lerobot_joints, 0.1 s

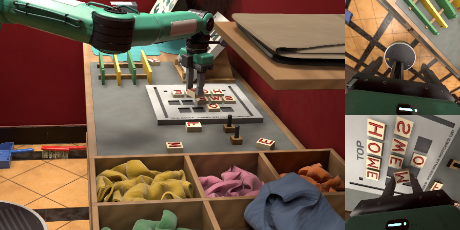R joints 78 57 -84 82 -96 85 21, 648 -431 82, 0 0 -100, 8 -100 0, 41. L joints 103 33 -79 132 109 -95 111, 359 83 284, 0 0 -100, 17 -99 0, 110. Torso joints 612. Base. Camera -250 -1805 636, 48 80 -37, 87 -50 4
{"right_j1.pos": 77.9, "right_j2.pos": 56.5, "right_j3.pos": -83.7, "right_j4.pos": 82.3, "right_j5.pos": -96.2, "right_j6.pos": 85.2, "right_j7.pos": 21.0, "right_grip.pos": 37, "left_j1.pos": 102.6, "left_j2.pos": 32.5, "left_j3.pos": -79.4, "left_j4.pos": 132.0, "left_j5.pos": 109.5, "left_j6.pos": -95.4, "left_j7.pos": 110.9, "left_grip.pos": 100, "t1.pos": 612.5, "forward.pos": 0.0, "left.pos": 0.0, "turn_left.pos": 0.0}

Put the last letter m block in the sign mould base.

{"right_j1.pos": 77.1, "right_j2.pos": 58.1, "right_j3.pos": -82.9, "right_j4.pos": 81.2, "right_j5.pos": -96.1, "right_j6.pos": 85.2, "right_j7.pos": 34.3, "right_grip.pos": 28, "left_j1.pos": 102.5, "left_j2.pos": 32.5, "left_j3.pos": -79.4, "left_j4.pos": 132.0, "left_j5.pos": 109.5, "left_j6.pos": -95.4, "left_j7.pos": 110.9, "left_grip.pos": 100, "t1.pos": 612.4, "forward.pos": 0.0, "left.pos": 0.0, "turn_left.pos": 0.0}
